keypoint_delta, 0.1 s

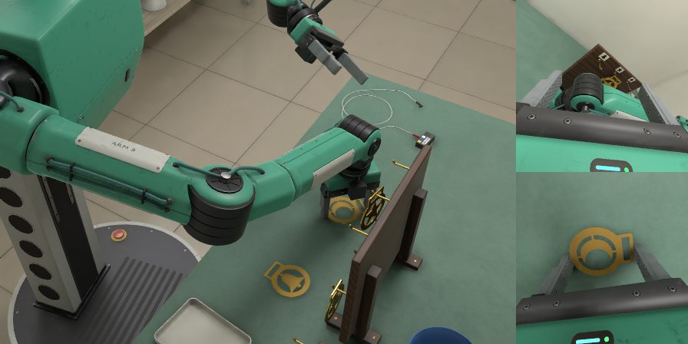R 184 1052 912, 0 100 1, 96 0 27, 87. L 167 752 992, 56 22 -80, -54 -63 -56, 110. Camera 1064, 0 72 70, 100 0 0

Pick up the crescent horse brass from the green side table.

R498489497512502505490500501 L501501500
